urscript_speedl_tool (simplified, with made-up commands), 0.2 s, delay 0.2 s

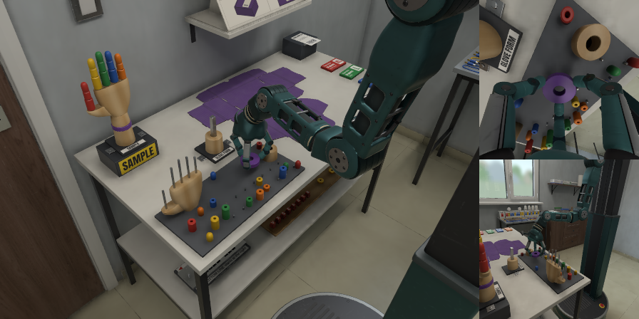R 26 731 842, 0 100 0, 75 0 -66, 52, tips 0 -34 152, 30 17 152, -30 17 152. Base. Camera 790, 0 66 75, 100 1 0

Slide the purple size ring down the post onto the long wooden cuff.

speedl(in_tool([0.008, -0.150, -0.156, 0.01, 0.01, -0.30]), a=5)
rq_move(191)
set_thumb([0.000, 0.000, 0.000])
set_index([0.000, 0.000, 0.000])
set_middle([0.000, 0.000, 0.000])
set_base([0.000, 0.000, 0.00])
